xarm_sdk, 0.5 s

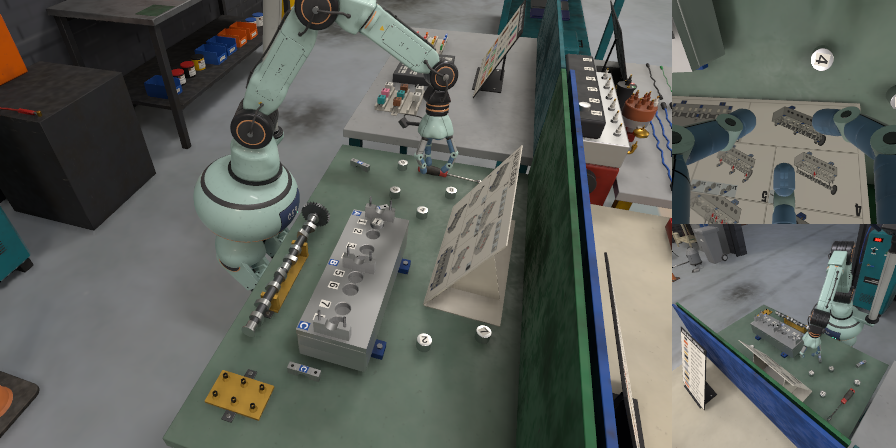R 472 75 212, 7 -19 -98, 57 82 -12, 49, tips 0 -32 147, 28 16 147, -28 16 147. Base. Camera 584 -1019 945, -26 70 -66, 94 33 -2
arm.set_servo_cartesian([471.5, 75.3, 211.9, -173.2, 9.3, 146.3])
arm.set_gripper_position(292)
arm.move_thumb(0.0, -32.3, 147.0)
arm.move_index(28.0, 16.4, 146.6)
arm.move_middle(-28.1, 16.5, 146.7)
base.move(0.0, 0.0, 0.0)

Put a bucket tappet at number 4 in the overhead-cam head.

arm.set_servo_cartesian([487.8, 106.9, 108.1, -172.0, 12.9, 141.1])
arm.set_gripper_position(293)
arm.move_index(28.0, 16.5, 146.6)
arm.move_middle(-28.1, 16.5, 146.6)
base.move(0.0, -0.2, 0.0)
